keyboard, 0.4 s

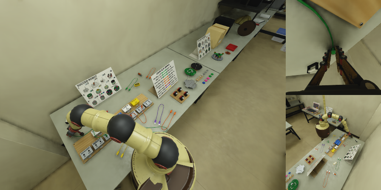R -678 1056 341, -60 80 1, -25 -17 -95, 15. Base. Camera 1083, 1 79 61, 100 -1 0

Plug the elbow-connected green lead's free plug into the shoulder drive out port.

> r30 x14
